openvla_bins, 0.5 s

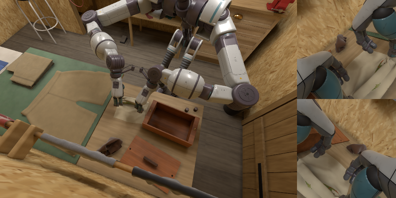R -182 2 930, -2 49 87, -9 87 -49, 41, tips 22 27 153, 30 89 154, 6 88 154. L -39 39 921, -2 48 88, 51 -75 42, 40, tips 22 -28 153, 30 -88 154, 5 -88 154. Camera 1690, 2 -48 -88

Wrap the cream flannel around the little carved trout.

121 141 107 128 128 128 88 128 128 128 128 128 128 128 128 128 121 140 104 128 128 128 85 128 128 128 128 128 128 128 128 128
